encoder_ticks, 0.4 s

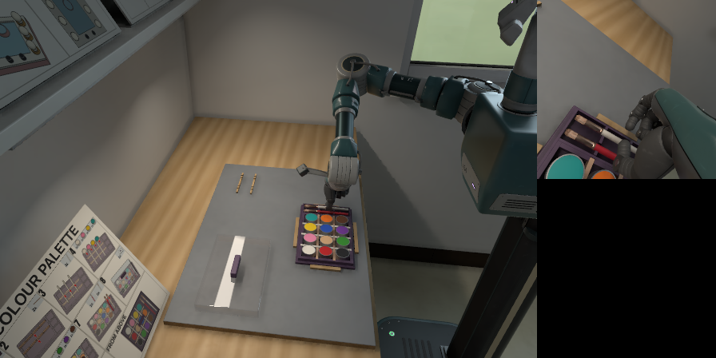R joints 93 28 -118 116 -101 102 2, 411 -128 45, 3 0 -100, -2 -100 0, 6, tips 18 32 106, 18 62 108, 7 43 74, -10 41 65, -21 39 59. Torso joints 631. Base. Camera 475 836 798, 10 -81 -57, -99 -13 1
3108,2366,702,3370,901,3209,2067,6,18,32,106,18,62,108,7,43,74,-10,41,65,-21,39,59,631,0,0,2048

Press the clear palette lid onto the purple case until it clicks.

3160,2370,702,3391,946,3212,2063,6,18,31,106,18,62,108,7,43,74,-10,41,66,-21,39,59,633,0,0,2048
